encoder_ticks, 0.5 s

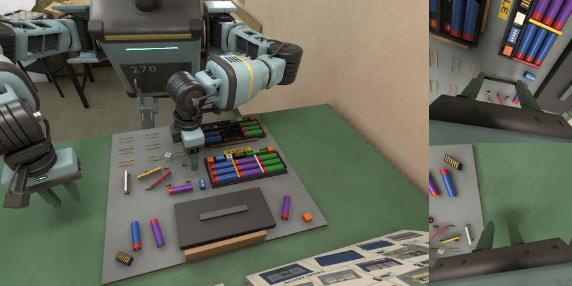R joints 140 18 -116 58 -64 83 17, 655 -180 96, 0 0 -100, 30 -95 0, 28. L joints 125 26 -89 94 93 -92 -10, 531 97 62, 1 -1 -100, 98 22 1, 67. Torso joints 343. Base. Camera 964 91 546, -70 12 -71, 14 99 3
3643,2256,729,2710,1315,2997,2238,28,3472,2345,1035,3115,3109,1002,1938,67,343,0,0,2048

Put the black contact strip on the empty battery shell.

3640,2256,728,2710,1314,2994,2238,28,3487,2570,1052,3330,3137,974,1898,64,345,0,0,2048
